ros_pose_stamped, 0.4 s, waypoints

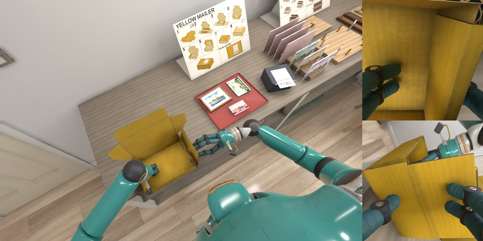R 369 -48 885, 17 97 -14, 23 10 97, 54, tips 0 -36 146, 12 36 147, -12 34 147. L 408 206 823, 18 7 -98, 0 100 7, 54, tips 0 37 145, 12 -33 145, -12 -36 146. Base. Camera 158 70 1609, 45 -15 -88, -48 -87 -11
right_pose: {position: {x: 0.3691, y: -0.0475, z: 0.8845}, orientation: {x: -0.143, y: -0.743, z: -0.654, w: 0.011}}
right_gripper: {position: 0.0536}
right_thumb: {thumb_x: 0.0000, thumb_y: -0.0356, thumb_z: 0.1456}
right_index: {index_x: 0.0115, index_y: 0.0361, index_z: 0.1468}
right_middle: {middle_x: -0.0115, middle_y: 0.0343, middle_z: 0.1468}
left_pose: {position: {x: 0.4078, y: 0.2062, z: 0.8230}, orientation: {x: 0.004, y: 0.995, z: 0.034, w: 0.090}}
left_gripper: {position: 0.0544}
left_thumb: {thumb_x: 0.0000, thumb_y: 0.0372, thumb_z: 0.1453}
left_index: {index_x: 0.0115, index_y: -0.0330, index_z: 0.1453}
left_middle: {middle_x: -0.0115, middle_y: -0.0357, middle_z: 0.1463}
base: {forward: 0.0000, left: 0.0000, turn_left: 0.000}

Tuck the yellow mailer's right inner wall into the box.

right_pose: {position: {x: 0.3702, y: -0.0044, z: 0.8894}, orientation: {x: -0.035, y: -0.859, z: -0.511, w: -0.017}}
right_gripper: {position: 0.0645}
right_thumb: {thumb_x: 0.0000, thumb_y: -0.0394, thumb_z: 0.1456}
right_index: {index_x: 0.0115, index_y: 0.0443, index_z: 0.1457}
right_middle: {middle_x: -0.0115, middle_y: 0.0382, middle_z: 0.1469}
left_pose: {position: {x: 0.4069, y: 0.2085, z: 0.8156}, orientation: {x: 0.004, y: 0.995, z: 0.043, w: 0.090}}
left_gripper: {position: 0.0601}
left_thumb: {thumb_x: 0.0000, thumb_y: 0.0375, thumb_z: 0.1453}
left_index: {index_x: 0.0115, index_y: -0.0437, index_z: 0.1489}
left_middle: {middle_x: -0.0115, middle_y: -0.0361, middle_z: 0.1464}
